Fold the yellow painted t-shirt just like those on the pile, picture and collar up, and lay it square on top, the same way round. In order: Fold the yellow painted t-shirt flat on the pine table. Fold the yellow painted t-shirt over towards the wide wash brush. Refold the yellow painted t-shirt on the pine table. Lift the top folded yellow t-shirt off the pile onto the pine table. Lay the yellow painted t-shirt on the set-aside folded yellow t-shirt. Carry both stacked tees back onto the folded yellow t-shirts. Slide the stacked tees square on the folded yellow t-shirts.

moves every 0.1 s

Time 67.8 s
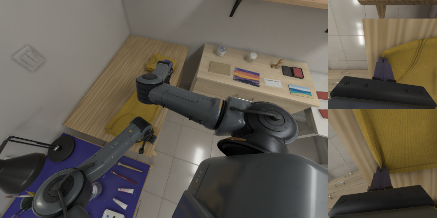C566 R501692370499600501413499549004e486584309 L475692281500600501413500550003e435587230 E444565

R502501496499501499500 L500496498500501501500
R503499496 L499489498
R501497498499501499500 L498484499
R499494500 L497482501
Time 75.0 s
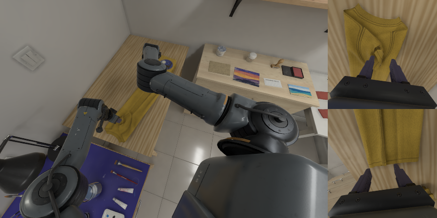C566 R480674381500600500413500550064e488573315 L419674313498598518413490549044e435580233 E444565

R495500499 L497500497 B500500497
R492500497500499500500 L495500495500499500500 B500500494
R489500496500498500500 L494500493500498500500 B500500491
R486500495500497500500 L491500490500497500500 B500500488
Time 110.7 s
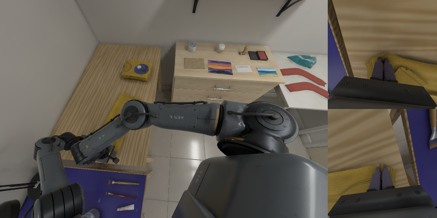C566 R416692260500600500470500405009e477588284 L381692272500600500530500595008e427595220 E444565

L501504497
R502503498 L502504497
hold
hold
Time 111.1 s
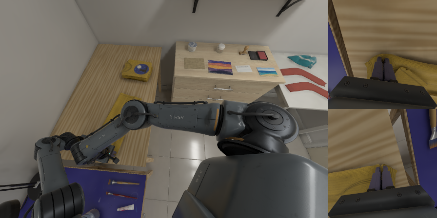C566 R416692260500600500470500405008e477588284 L381692272500600500530500595008e427595220 E444565

hold
R502504498
hold
hold
hold
R502503498
hold
hold
R502504498
hold
hold
hold
hold
hold
hold
R502503498
hold
R502504499
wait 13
R503497498 L502497496e500498501
R505490497 L502489496500500500500e494499494
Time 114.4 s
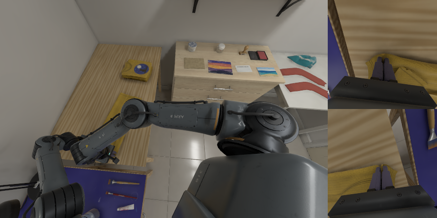C566 R417690260500600500470500405007e477587285 L381690272499600501530500595007e427594221 E444565

R505485499499500499495 L504484498500500500495e486499486
R503481502 L507484498499500499500e484497483
R504480503500500500500 L506480500499500499500
R505479504 L506479502
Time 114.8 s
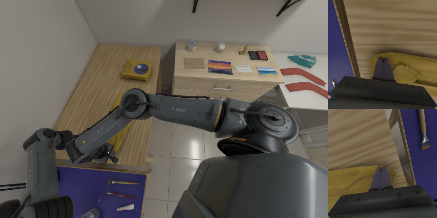C566 R419683260500600500470500405003e477582291 L383683271500600500530500595003e421593214 E444565

R506478506 L506478505
R506477507 L506477507
R507478508 L506477509
R507478510 L507477510e498482504
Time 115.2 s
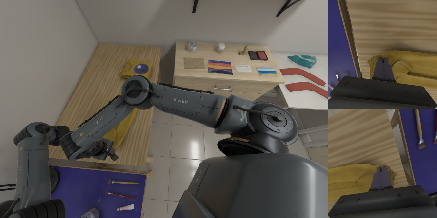C566 R422672264500600500470500405003e479576299 L386672275500600500530500595003e419589213 E444565

R507478511 L508477511e498479506
R507478511 L507478511e501480507
R507480512 L508480512e503481509
R508482512e506481513 L507482512e505484510
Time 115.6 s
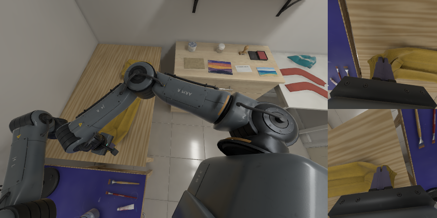C566 R425662269500600500470500405003e482570306 L390663280500600500530500595003e419580216 E444565

R507483512e505477511 L506484512e506484510
R505486510e505483508 L505486510
R503492506 L503491506
hold
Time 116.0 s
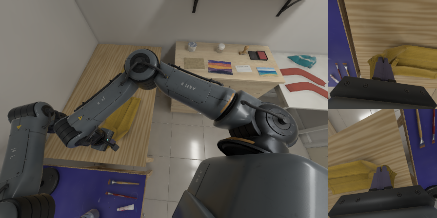C566 R427657272500600500470500405003e484562310 L392657284500600499530500595003e421575220 E444565

hold
hold
hold
hold
hold
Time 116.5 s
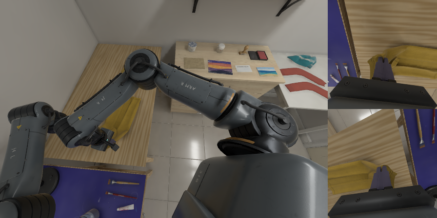C566 R427657272500600500470500405003e484562310 L392657284500600499530500595003e421575220 E444565

hold
R500498500 L500498500
R500495500e500494501 L500495500e499494499
R500491500e500490500 L500491500e500490499
R500488500e500488500 L500487500e500487499
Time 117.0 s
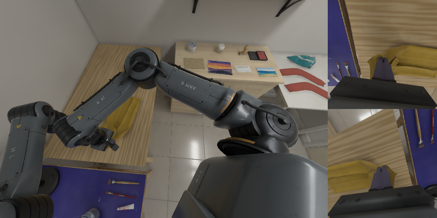C566 R427657272500600500470500405003e484562310 L392657284500600499530500595003e421574220 E444565

R500485500e500486500 L500485500e500485499
R500481500e500483501 L500481500e500483499
R500478500e500481501 L500478500e500481499
R499480501e500481500 L499479500e500481499
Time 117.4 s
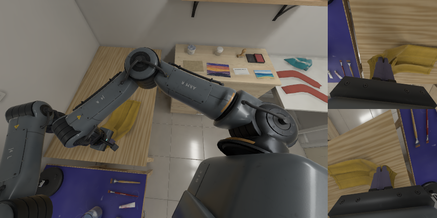C566 R427655272500600500470500405003e484562310 L392656284500600500530500595003e421574219 E444565

R500484500e500484500 L500484500e500483500
R501487500e500486500 L500487500e501486500
R501487500e500486500 L500487500e501486500
R500484500e500484500 L500484500e500484500
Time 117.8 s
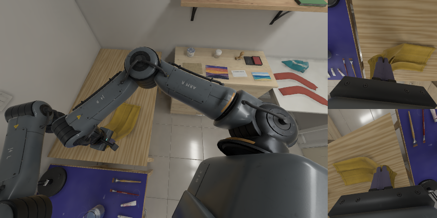C566 R427656272500600500470500405003e484561310 L392656283500600499530500595003e421574219 E444565

R499484500e500484500 L500484500e500484499
R500486500e499485500 L500486500e500486500
R500485500e500485500 L500485500e501485500
R500485500e500485500 L500485500e501484499
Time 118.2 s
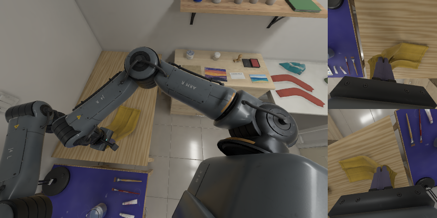C566 R427655272500600500470500405003e484561310 L392656283500600499530500595003e421574219 E444565

R500482500e500483500 L500482500e500483499
R500483500e499482501 L500483500e500483500
R500483500e500483500 L500483500e500483500
R500484500e500484500 L500484500e501483500
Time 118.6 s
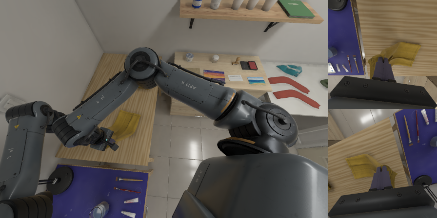C566 R427656272500600500470500405003e484561310 L392656283500600499530500595003e421574219 E444565

R500481500e500482500 L500481500e500482500
R500482500e500482500 L500482500e500482500
R500482500e500482500 L500482500e500482500
R500482500e500482500 L500482500e500482500
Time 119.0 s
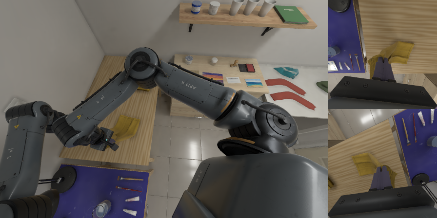C566 R427656272500600500470500405003e484561310 L392656283500600499530500595003e421574219 E444565

R500484500e500484500 L500484500e500485500
R500485500e500485500 L500484500e500485500
R500486500e500485500 L500486500e501485500
R500484500e500484500 L499484500e501483499
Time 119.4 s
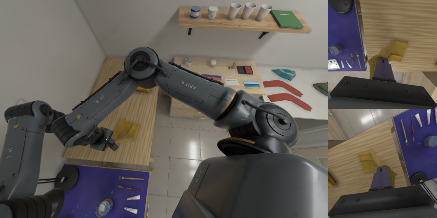C566 R427656272500600500470500405003e484561310 L392656283500600499530500595003e421574219 E444565

R500482500e500482500 L500482500e500482500
R500482500e500482500 L500482500e500483500
R500484500e500484500 L500484500e501483500
R500482500e500482500 L500482500e500481500
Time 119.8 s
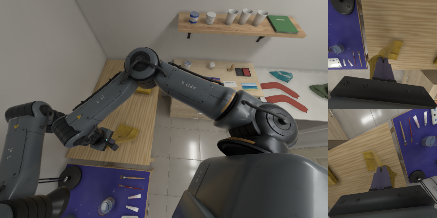C566 R427656272500600500470500405003e484562310 L392656283500600499530500595003e421574219 E444565

R500483500e500483500 L500483500e500483500
R500483500e500484500 L500483500e500485500
R500484500e499484501 L500484500e500484500
R500484500e500484500 L500484500e500484500
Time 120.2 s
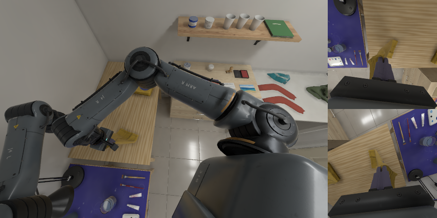C566 R427655272500600500470500405003e484561310 L392656283500600499530500595003e421574219 E444565

R500484500e500484500 L500484500e500484500
R500485500e499484500 L500485500e500484500
R500484500e500484500 L500484500e500484500
R500484500e500484500 L500484500e500484500
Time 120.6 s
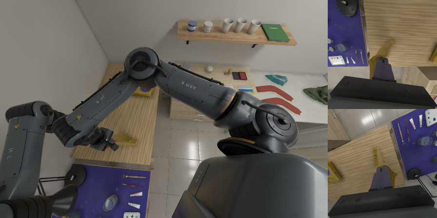C566 R427656272500600500470500405003e484561310 L392656283500600499530500595003e421574219 E444565

R500484500e500484500 L500484500e500485500
R500485500e500485500 L500485500e500485500
R500485500e500485500 L500485500e500485500
R500485500e500485500 L500485500e500485500
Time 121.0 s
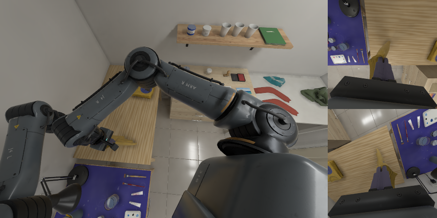C566 R427656272500600500470500405003e484560310 L392656283500600499530500595003e421573219 E444565

R500485500e500485500 L500485500e500485500
R500487500e500486500 L499487500e501485501
R500490500e499488499 L500490500e501488501
R500494500e499492499 L500494500e501492500
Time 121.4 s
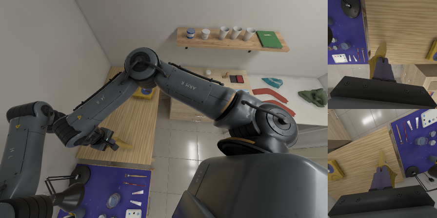C566 R427656272500600500470500405003e484561310 L392656284500600499530500595003e421573220 E444565

L500498500e501496500
R500499500
L500499500
hold
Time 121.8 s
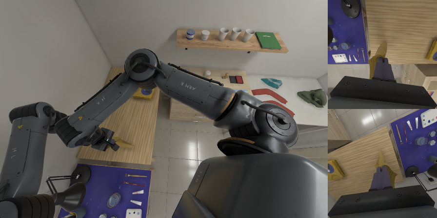C566 R427658272500600500470500405003e484562310 L392658284500600499530500595003e421575220 E444565

hold
hold
hold
hold
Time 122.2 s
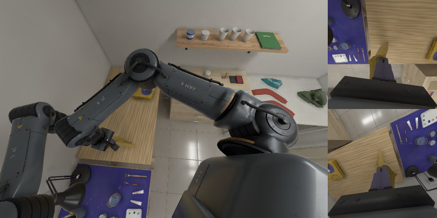C566 R427657272500600500470500405003e484562310 L392658284500600499530500595003e421575220 E444565

hold
hold
hold
hold
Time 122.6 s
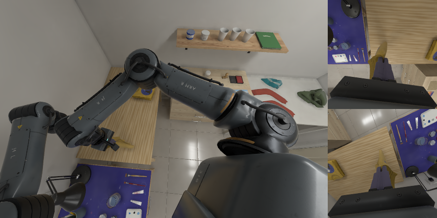C566 R427657272500600500470500405003e484562310 L392658284500600499530500595003e421575220 E444565

hold
hold
hold
hold
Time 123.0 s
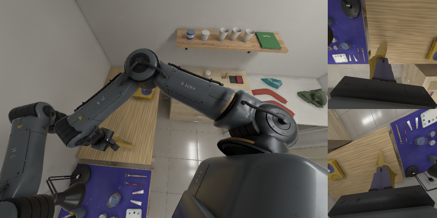C566 R427657272500600500470500405003e484562310 L392658284500600499530500595003e421575220 E444565

hold
hold
hold
hold
